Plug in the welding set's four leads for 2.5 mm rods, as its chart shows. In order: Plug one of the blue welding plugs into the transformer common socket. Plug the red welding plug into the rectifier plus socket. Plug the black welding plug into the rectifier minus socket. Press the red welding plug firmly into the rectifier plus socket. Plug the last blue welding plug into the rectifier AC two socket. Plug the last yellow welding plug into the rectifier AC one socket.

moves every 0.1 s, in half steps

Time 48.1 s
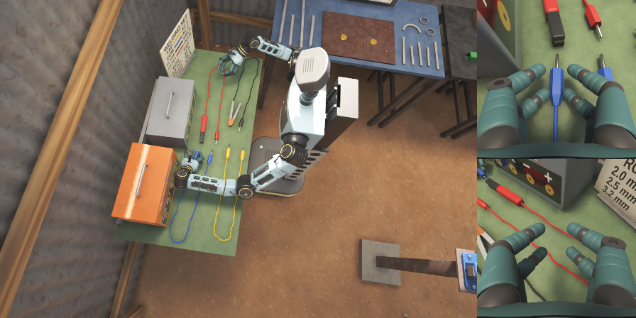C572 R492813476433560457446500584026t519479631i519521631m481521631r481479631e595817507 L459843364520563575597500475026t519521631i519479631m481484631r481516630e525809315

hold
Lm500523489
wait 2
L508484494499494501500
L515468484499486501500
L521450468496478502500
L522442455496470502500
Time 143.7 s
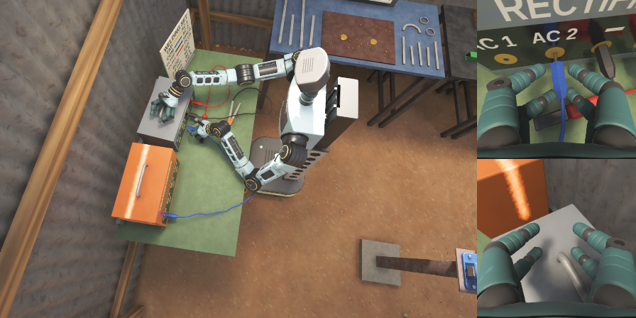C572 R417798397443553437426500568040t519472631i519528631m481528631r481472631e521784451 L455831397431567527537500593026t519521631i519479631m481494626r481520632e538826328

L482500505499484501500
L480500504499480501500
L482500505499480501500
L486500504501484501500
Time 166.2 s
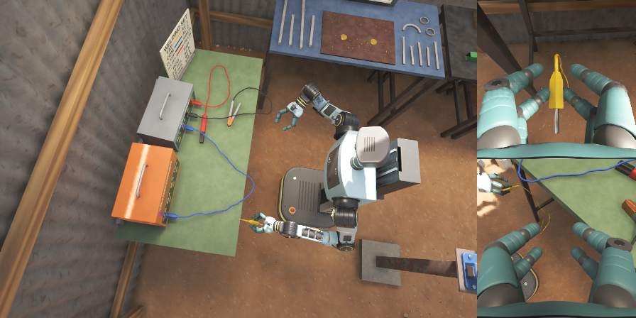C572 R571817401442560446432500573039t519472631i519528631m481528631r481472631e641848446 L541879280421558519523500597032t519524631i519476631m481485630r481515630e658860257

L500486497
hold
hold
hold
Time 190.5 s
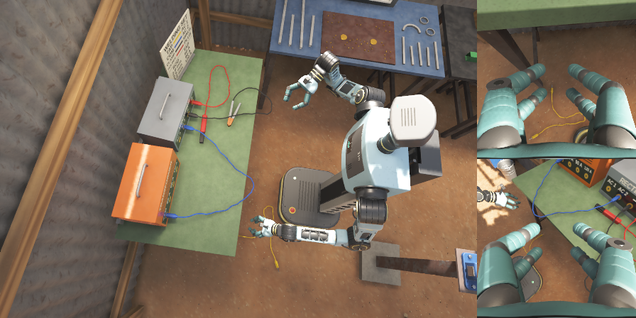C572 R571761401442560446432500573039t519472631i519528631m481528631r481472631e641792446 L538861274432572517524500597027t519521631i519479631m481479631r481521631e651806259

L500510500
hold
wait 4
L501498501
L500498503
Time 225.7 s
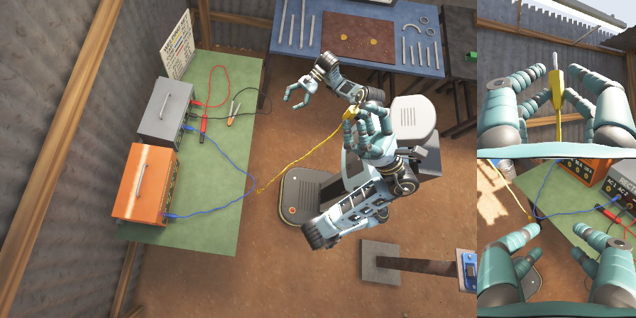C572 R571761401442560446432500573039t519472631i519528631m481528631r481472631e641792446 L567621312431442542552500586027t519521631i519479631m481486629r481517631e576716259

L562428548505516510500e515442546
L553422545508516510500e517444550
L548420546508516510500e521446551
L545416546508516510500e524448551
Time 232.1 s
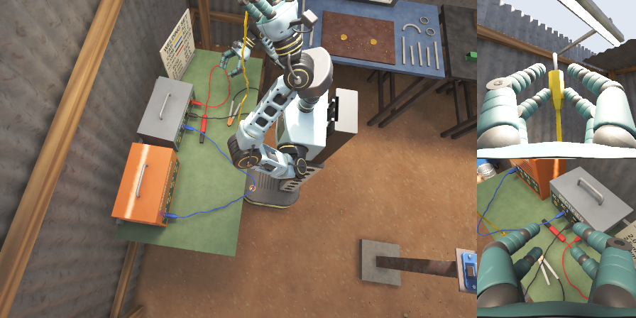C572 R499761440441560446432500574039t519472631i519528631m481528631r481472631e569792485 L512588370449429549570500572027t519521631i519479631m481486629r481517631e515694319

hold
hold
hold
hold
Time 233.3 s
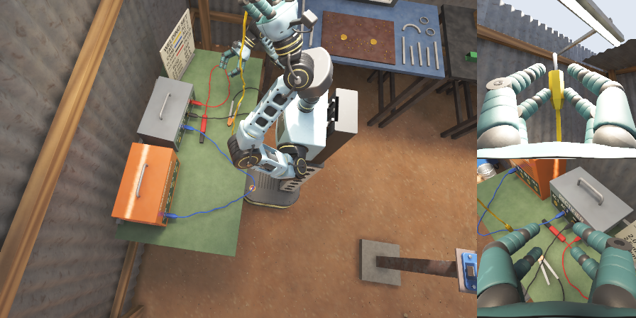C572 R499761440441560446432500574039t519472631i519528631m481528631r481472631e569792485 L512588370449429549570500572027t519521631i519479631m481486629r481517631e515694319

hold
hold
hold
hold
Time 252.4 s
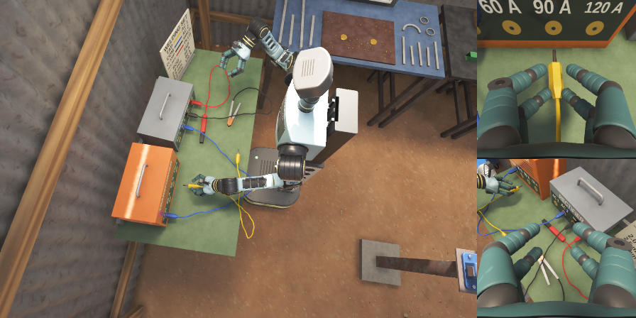C572 R499761440441560446432500574039t519472631i519528631m481528631r481472631e569792485 L464830319424564511514500599023t519519631i519480631m481486630r481514630e579810327

hold
hold
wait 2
L499500499
hold
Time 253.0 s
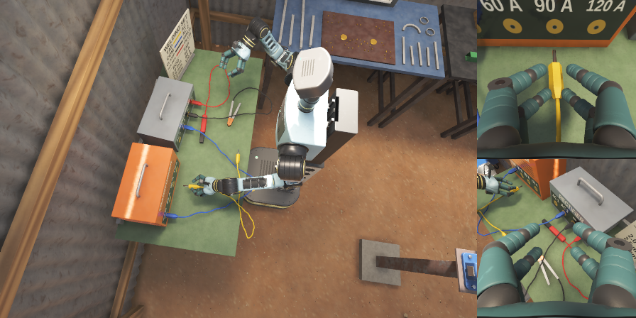C572 R499761440441560446432500574039t519472631i519528631m481528631r481472631e569792485 L463830319424565511514500599023t519519631i519480631m481486630r481514630e579810326

hold
L501498499
hold
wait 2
L483498498500504503500
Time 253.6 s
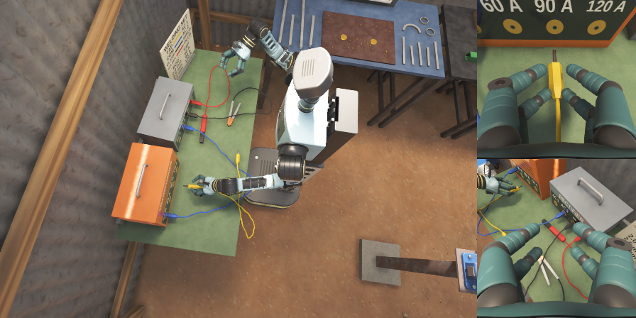C572 R499761440441560446432500574039t519472631i519528631m481528631r481472631e569792485 L463830319424565511514500599023t519519631i519480631m481486630r481514630e579810326

L466496496500510506500
L456496498502512507500
L459498498500508506500
L465498500500504503500
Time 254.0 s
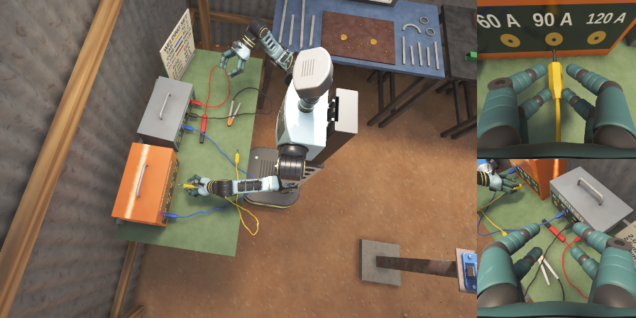C572 R499761440441560446432500574039t519472631i519528631m481528631r481472631e569792485 L456830319423562515519500598023t519519631i519480631m481486630r481514630e573811323

L470498503
L475498504
L480498504
L489498501
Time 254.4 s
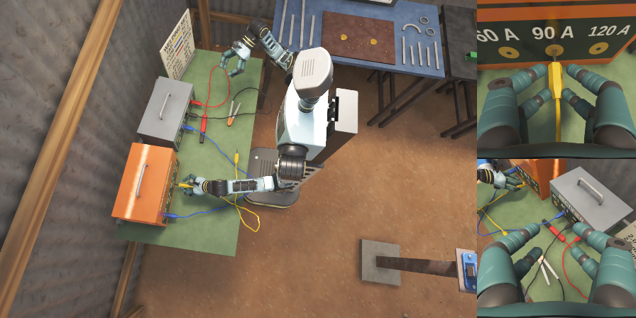C572 R499761440441560446432500574039t519472631i519528631m481528631r481472631e569792485 L451830320423562516520500598023t519519631i519480631m481486630r481514630e568812322

hold
hold
hold
L494500500
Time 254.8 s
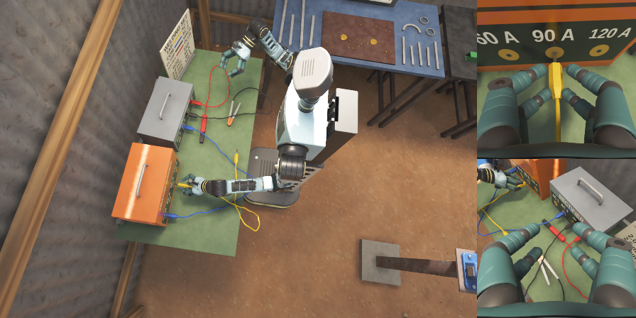C572 R499761440441560446432500574039t519472631i519528631m481528631r481472631e569792485 L450830320423562516520500598023t519519631i519480631m481486630r481514630e567812322

L486502501500498500500
L480502501500496500500
L482502502500492500500
L479498503501490501500
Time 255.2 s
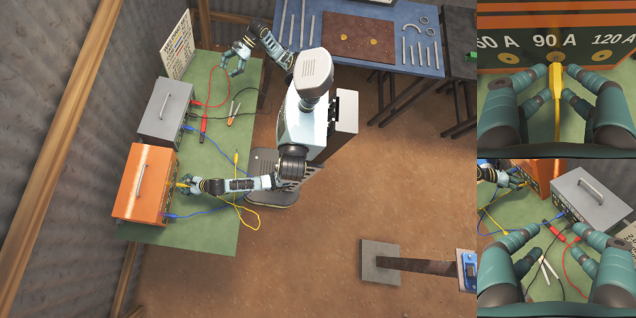C572 R499761440441560446432500574039t519472631i519528631m481528631r481472631e569792485 L447830320423562513517500599023t519519631i519480631m481486630r481514630e564812324

L479500503501490501500
hold
hold
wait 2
L484500499
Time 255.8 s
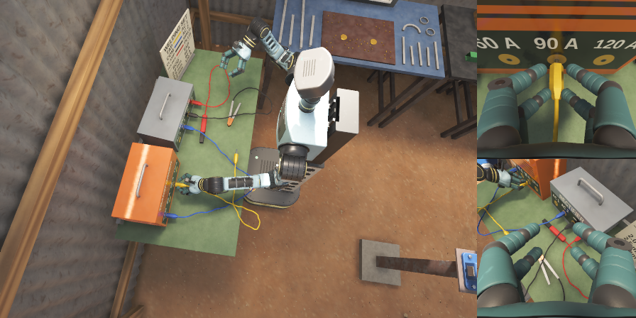C572 R499761440441560446432500574039t519472631i519528631m481528631r481472631e569792485 L447830320423562511514499599023t519519631i519480631m481486630r481514629e563812326

L479500500
L469500502
L463502502
L460504502
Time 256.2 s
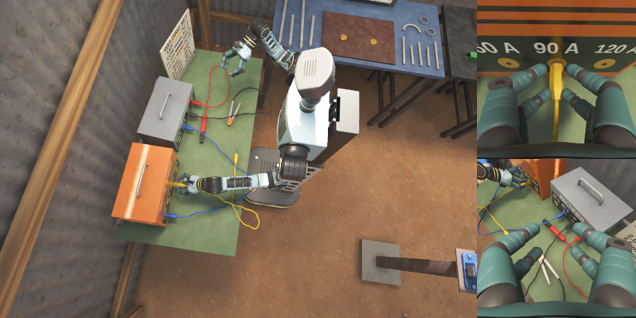C572 R500760440441560446432500574039t519472631i519528631m481528631r481472631e569792485 L444830321423562511514499599023t519519631i519480631m481486630r481514629e560812326

L468502503
L472500502
hold
L480502501
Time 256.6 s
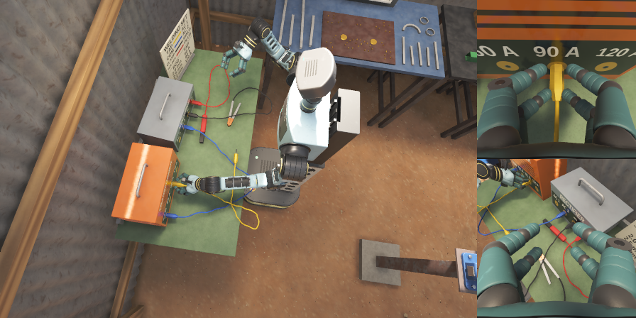C572 R500760440441560446432500574039t519472631i519528631m481528631r481472631e569792485 L443830321423563511514499599023t519519631i519480631m481487629r481514629e558812326

L489500501
L499500499
L507498498
L507498498
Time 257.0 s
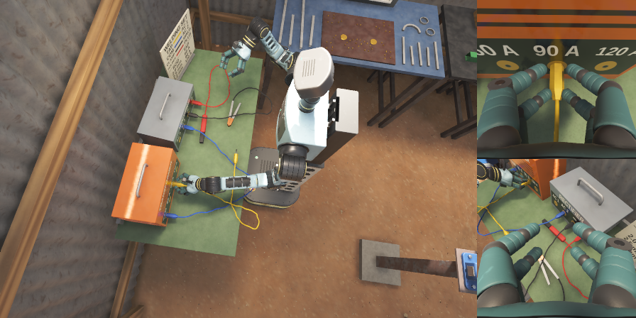C572 R499761440441560446432500574039t519472631i519528631m481528631r481472631e569792485 L444830321423562511514500599023t519519631i519480631m481487630r481514629e560812326

hold
hold
hold
hold
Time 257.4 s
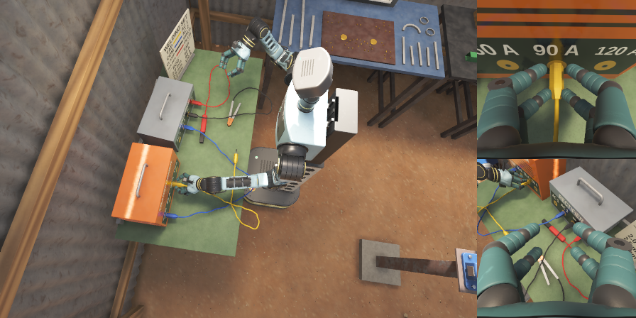C572 R499761440441560446432500574039t519472631i519528631m481528631r481472631e569792485 L444830321422562511514500599023t519519631i519480631m481486630r481514629e561812326

hold
L505500497
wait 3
Lm500512495r500488495
Lm500499500r500499500
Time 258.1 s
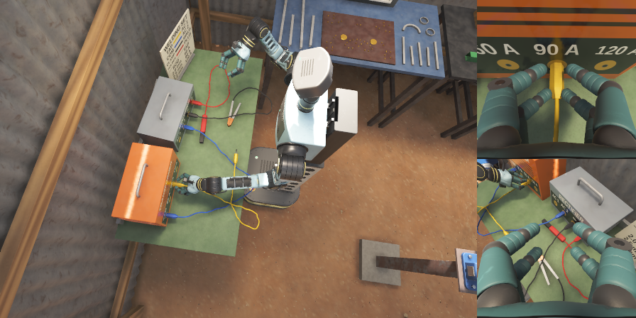C572 R499761440441560446432500574039t519472631i519528631m481528631r481472631e569792485 L444830321422561511514499599023t519519631i519480631m481487630r481514629e562812326

Lt500502500i500498500m500498500r500502500
Li500499500
Lt500501500
hold
hold
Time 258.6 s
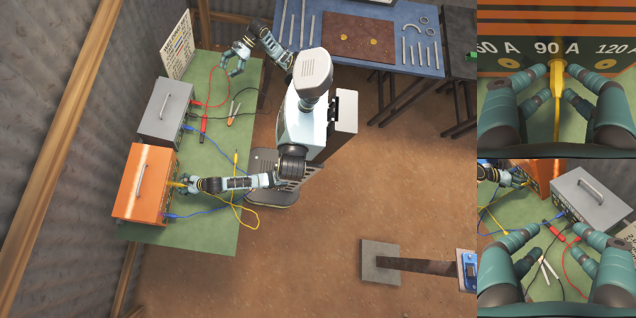C572 R499761440441560446432500574039t519472631i519528631m481528631r481472631e569792485 L445830320422561511514500599026t519521631i519479631m481485630r481516630e562812326

L504498498
L508490497
L514474496
L518466498500506500500m500496500r500502500
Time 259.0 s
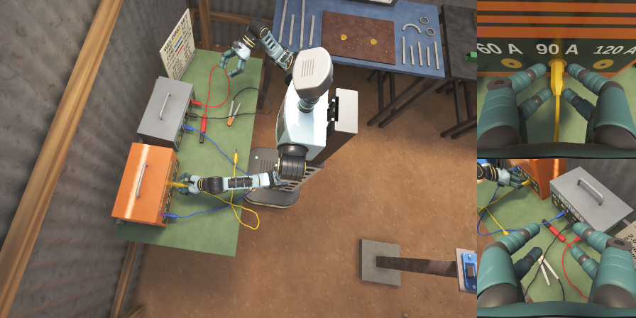C572 R499761440441560446432500574039t519472631i519528631m481528631r481472631e569792485 L446828320422561511514500599025t519521631i519479631m481485630r481516630e562812326

L523468499500516500500m500495501r500504501
L527478506500528500500i500499500m500495501
L536486516500538500500r500503501
L548494530499542501500r500502501
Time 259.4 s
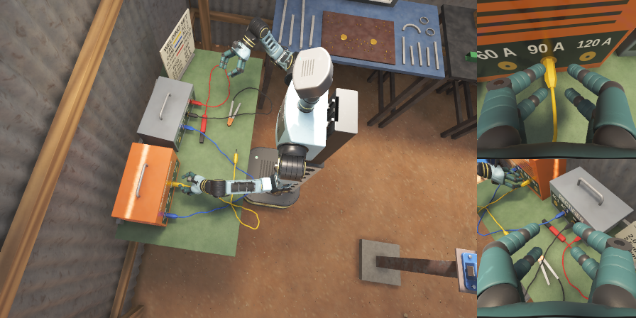C572 R499761440441560446432500574039t519472631i519528631m481528631r481472631e569792485 L451824322425562524531500595026t519521631i519479631m481480631r481520631e565812320

L559500542500544503500
L568508553501544501500
L575514560501546501500
L581516562501546501500
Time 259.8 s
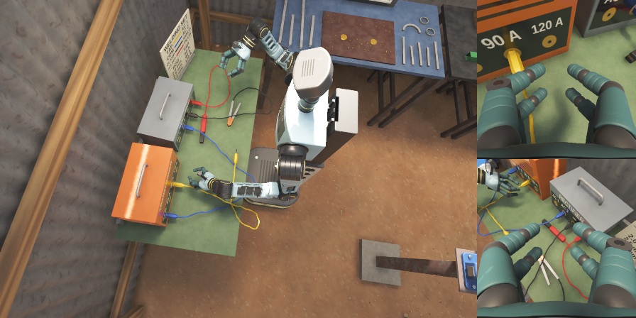C572 R499761440441560446432500574039t519472631i519528631m481528631r481472631e569792485 L464826332434561543555501583026t519521631i519479631m481479631r481521631e573811314

L584516562503546503500
L587516562504544501500
L587514559503544500500
L587512556503544500500
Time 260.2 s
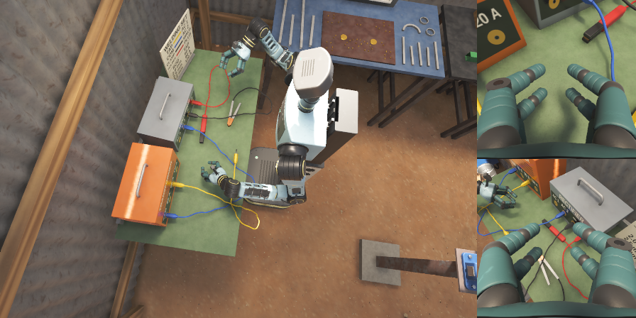C572 R499761440441560446432500574039t519472631i519528631m481528631r481472631e569792485 L477828342445560558573501568026t519521631i519479631m481479631r481521631e583808309

L586508553501546501500
L588508549500546500500
L586506545500546500500
L580506540501544499500
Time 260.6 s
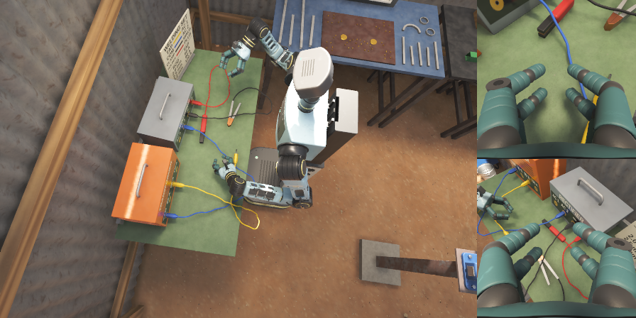C572 R499761440441560446432500574039t519472631i519528631m481528631r481472631e569792485 L493829351463560571589501545026t519521631i519479631m481479631r481521631e589804303

L576504536501544499500
L571504529499546499500
L565506523499546499500
L553508518499542499500
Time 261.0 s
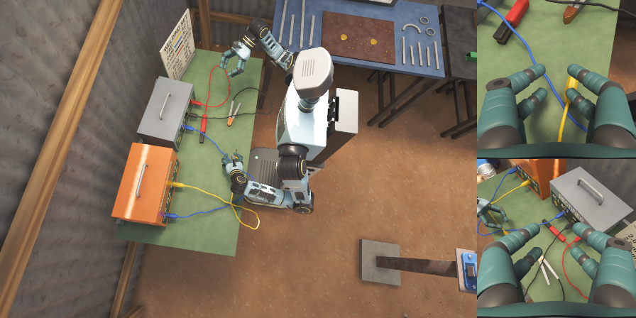C572 R499761440441560446432500574039t519472631i519528631m481528631r481472631e569792485 L508830358487561578599501516026t519521631i519479631m481479631r481521631e590802298

L540508512499536499500
L527506506499530499500
L516506501499522499500
L508504500500514500500
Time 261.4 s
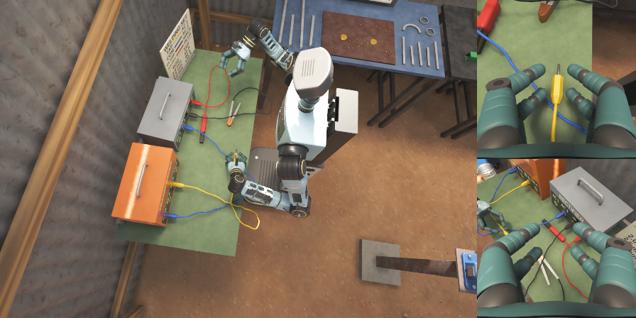C572 R499761440441560446432500574039t519472631i519528631m481528631r481472631e569792485 L513832359501562579600500499026t519521631i519479631m481479631r481521631e586802294

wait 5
L500500500
hold
hold
hold
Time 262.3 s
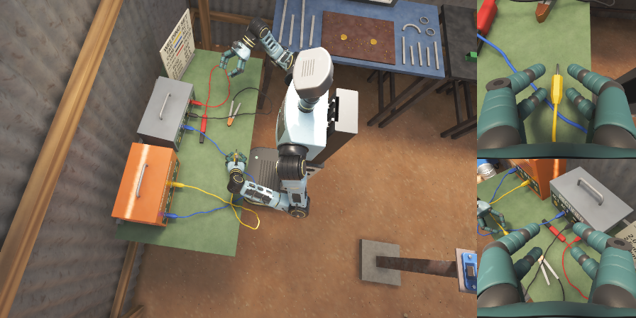C572 R499761440441560446432500574039t519472631i519528631m481528631r481472631e569792485 L513832359502561579600500497026t519521631i519479631m481479631r481521631e585802293

L502504510500502500500t500502500i500498500m500498500r500502500
L501510520500504500500
L502524528500506500500m500498500
L500534530
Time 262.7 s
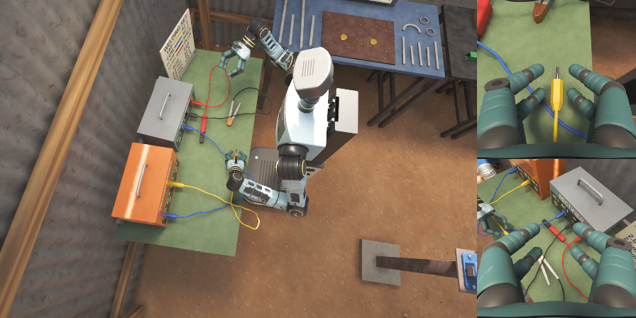C572 R499761440441560446432500574039t519472631i519528631m481528631r481472631e569792485 L513835363504561579600500495030t519523631i519477631m481477631r481523631e583803294

L501540523500504500500
L502538513
L503532503
L503524497
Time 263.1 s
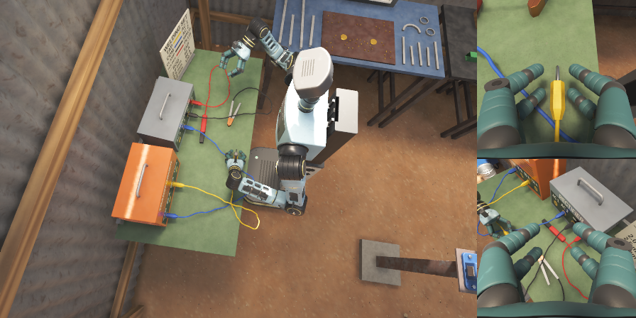C572 R499761440441560446432500574039t519472631i519528631m481528631r481472631e569792485 L513842365505561579600500493030t519523631i519477631m481477631r481523631e582805296

L502514489
L500504482
L499500475
L498500472
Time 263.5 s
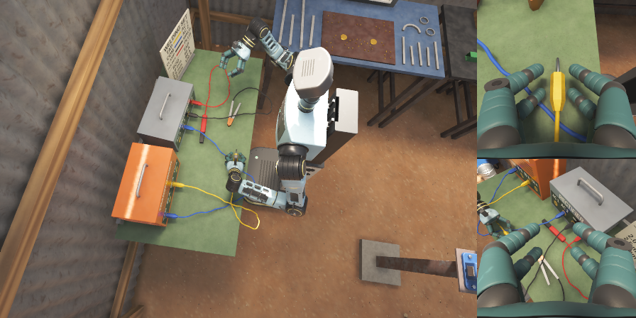C572 R499761440441560446432500574039t519472631i519528631m481528631r481472631e569792485 L512843362505561579600500493030t519523631i519477631m481477631r481523631e582804295

L500500473
L500500479
L502500489
hold
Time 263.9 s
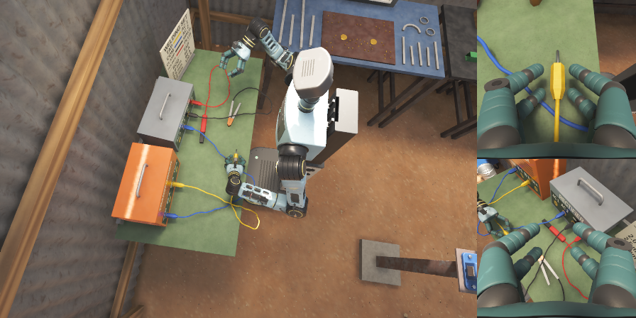C572 R499761440441560446432500574039t519472631i519528631m481528631r481472631e569792485 L512843359505561579600500493030t519523631i519477631m481477631r481523631e582803293

hold
L501500499
hold
Lm500508500r500492500
Lm500521494r500478493
Lm500524490r500476490
Lm500523489r500477489
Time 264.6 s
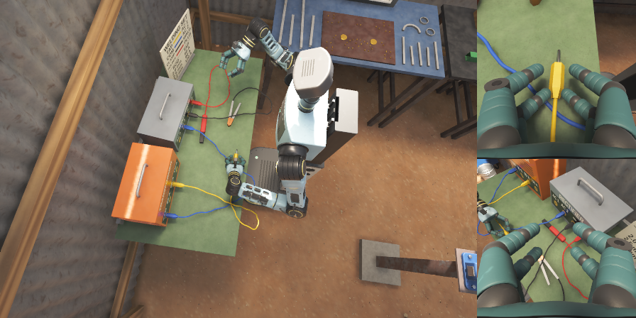C572 R499761440441560446432500574039t519472631i519528631m481528631r481472631e569792485 L512843359505561579600500493030t519523631i519477631m481486630r481514630e582803293

Lm500523488r500477488
hold
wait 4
L495490490497506500500
L488480481497514500500
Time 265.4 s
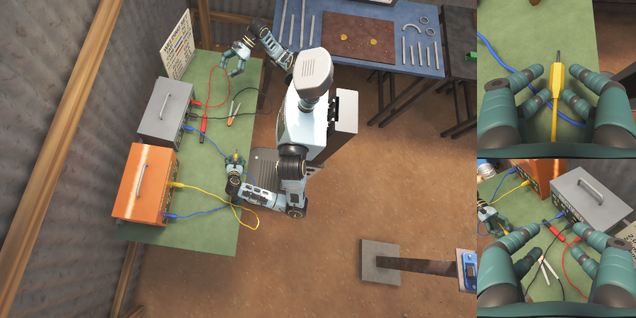C572 R499761440441560446432500574039t519472631i519528631m481528631r481472631e569792485 L512843358506562578600500492030t519523631i519477631m481486629r481513629e582803293

L476466467496524502500
L468456458494530500500
L458440451493536502500e405500471
L449426449493540502500e389492471
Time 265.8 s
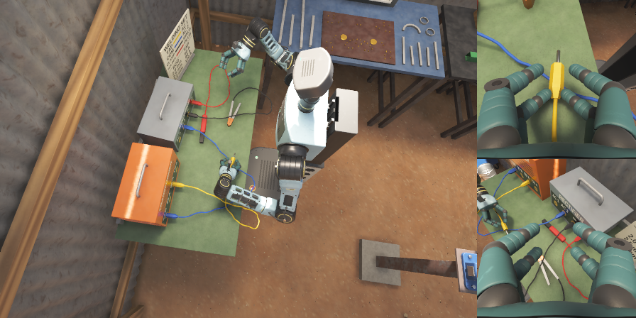C572 R499761440441560446432500574039t519472631i519528631m481528631r481472631e569792485 L507835351519565574597500475030t519523631i519477631m481486629r481513629e569803288

L439412454492540503500e373472456
L433404464492534503500e365446444
L428400484492518503500e377436449
L431402505493500502500e400450477
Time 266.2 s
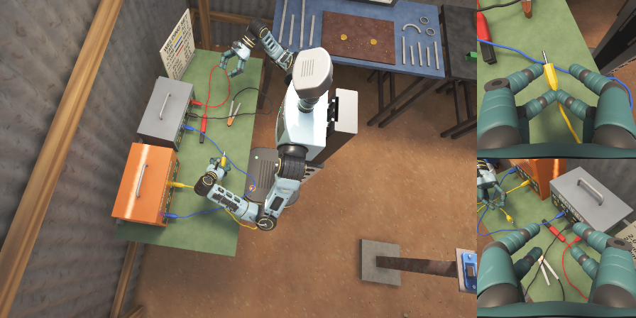C572 R499761440441560446432500574039t519472631i519528631m481528631r481472631e569792485 L495819345532569565590500456030t519523631i519477631m481494626r481505626e546796279

L438414530497480500500e431476502
L449430548500466500500
L461448556501458501500
L469462555501456501500
